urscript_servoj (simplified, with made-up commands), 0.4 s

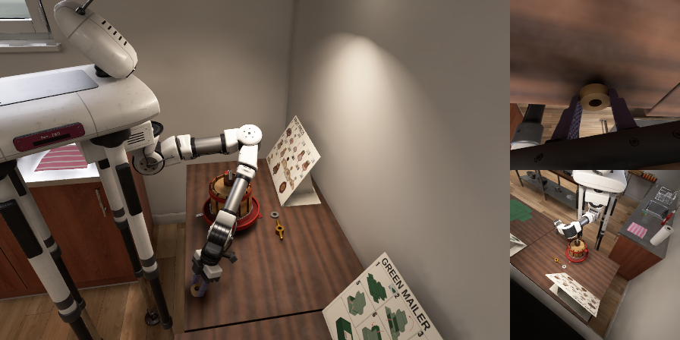R joints 22 98 120 128 82 42 -134, 212 -339 804, -42 3 -91, -6 -100 0, 38. Torso joints 669. Base. Camera -40 -949 1730, 52 64 -57, 79 -62 2
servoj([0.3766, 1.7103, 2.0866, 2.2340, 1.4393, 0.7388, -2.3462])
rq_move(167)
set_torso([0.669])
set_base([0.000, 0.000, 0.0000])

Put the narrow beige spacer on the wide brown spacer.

servoj([0.2320, 1.8385, 1.9117, 2.3619, 1.3018, 0.7980, -2.4104])
rq_move(190)
set_torso([0.670])
